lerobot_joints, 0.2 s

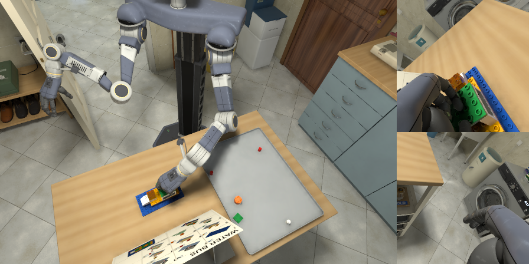R joints -8 64 64 103 -28 -108 -67, 471 -400 1041, 0 0 -100, 100 0 0, 96, tips 15 -12 123, 21 106 124, 4 106 125, -13 107 122, -28 104 102. L joints 30 47 -36 71 50 -78 -36, 606 194 933, 2 -2 -100, -72 69 -2, 8, tips 18 -31 107, 18 -62 107, 7 -45 63, -10 -43 56, -22 -41 51. Torso joints 619. Base. Camera 912 404 1845, -55 -18 -82, -36 93 4
{"right_j1.pos": -8.2, "right_j2.pos": 64.0, "right_j3.pos": 64.4, "right_j4.pos": 102.9, "right_j5.pos": -28.3, "right_j6.pos": -108.3, "right_j7.pos": -66.9, "right_grip.pos": 100, "right_thumb_x.pos": 15.0, "right_thumb_y.pos": -12.0, "right_thumb_z.pos": 123.1, "right_index_x.pos": 21.1, "right_index_y.pos": 105.6, "right_index_z.pos": 124.2, "right_middle_x.pos": 4.0, "right_middle_y.pos": 106.3, "right_middle_z.pos": 125.3, "right_ring_x.pos": -12.5, "right_ring_y.pos": 106.7, "right_ring_z.pos": 121.6, "right_little_x.pos": -28.1, "right_little_y.pos": 104.4, "right_little_z.pos": 102.2, "left_j1.pos": 30.2, "left_j2.pos": 46.8, "left_j3.pos": -36.0, "left_j4.pos": 71.0, "left_j5.pos": 49.8, "left_j6.pos": -78.3, "left_j7.pos": -36.2, "left_grip.pos": 8, "left_thumb_x.pos": 17.7, "left_thumb_y.pos": -30.8, "left_thumb_z.pos": 106.6, "left_index_x.pos": 17.8, "left_index_y.pos": -62.4, "left_index_z.pos": 107.4, "left_middle_x.pos": 6.5, "left_middle_y.pos": -44.7, "left_middle_z.pos": 62.8, "left_ring_x.pos": -10.3, "left_ring_y.pos": -42.7, "left_ring_z.pos": 56.2, "left_little_x.pos": -22.1, "left_little_y.pos": -41.5, "left_little_z.pos": 51.2, "t1.pos": 618.8, "forward.pos": 0.0, "left.pos": 0.0, "turn_left.pos": 0.0}

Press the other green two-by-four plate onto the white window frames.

{"right_j1.pos": -8.2, "right_j2.pos": 64.0, "right_j3.pos": 64.5, "right_j4.pos": 103.0, "right_j5.pos": -28.2, "right_j6.pos": -108.3, "right_j7.pos": -67.0, "right_grip.pos": 100, "right_thumb_x.pos": 14.9, "right_thumb_y.pos": -12.0, "right_thumb_z.pos": 123.1, "right_index_x.pos": 21.1, "right_index_y.pos": 105.6, "right_index_z.pos": 124.2, "right_middle_x.pos": 3.9, "right_middle_y.pos": 106.3, "right_middle_z.pos": 125.3, "right_ring_x.pos": -12.6, "right_ring_y.pos": 106.7, "right_ring_z.pos": 121.6, "right_little_x.pos": -28.2, "right_little_y.pos": 104.3, "right_little_z.pos": 102.2, "left_j1.pos": 30.2, "left_j2.pos": 46.6, "left_j3.pos": -36.2, "left_j4.pos": 71.0, "left_j5.pos": 49.7, "left_j6.pos": -78.5, "left_j7.pos": -36.2, "left_grip.pos": 8, "left_thumb_x.pos": 17.7, "left_thumb_y.pos": -30.0, "left_thumb_z.pos": 106.6, "left_index_x.pos": 17.8, "left_index_y.pos": -63.5, "left_index_z.pos": 107.4, "left_middle_x.pos": 6.5, "left_middle_y.pos": -44.7, "left_middle_z.pos": 63.6, "left_ring_x.pos": -10.5, "left_ring_y.pos": -43.0, "left_ring_z.pos": 56.4, "left_little_x.pos": -21.7, "left_little_y.pos": -41.5, "left_little_z.pos": 51.2, "t1.pos": 619.1, "forward.pos": 0.0, "left.pos": 0.1, "turn_left.pos": 0.0}
